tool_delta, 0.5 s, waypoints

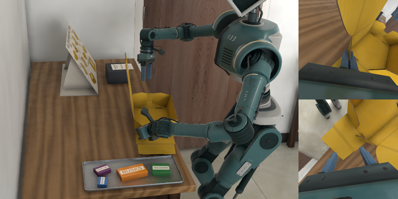R 24 859 1917, 1 96 -27, -35 -24 -90, 69. L 1 934 1538, -46 49 74, 81 -11 58, 2. Base. Camera 976, 2 46 89, 100 -4 0

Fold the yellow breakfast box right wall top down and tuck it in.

R528408484493515572540 L499498494494511494498 B500500500
